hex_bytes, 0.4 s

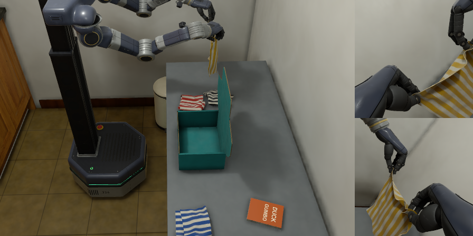R 173 951 1571, 24 91 35, 51 -42 75, 0, tips 16 44 122, 21 58 125, 4 57 124, -13 55 122, -28 57 109. L 169 952 1753, 41 91 -8, -89 42 19, 0, tips 14 -39 125, 21 -51 126, 4 -50 126, -12 -47 122, -28 -48 110. Base. Camera 2044, 0 69 72, 100 0 0

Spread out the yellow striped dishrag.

7DB815809800800800FE98008008008008008008008008008008008008008008007FA7DD80B8138017D2FEE800800800800800800800800800800800800800800800800800800
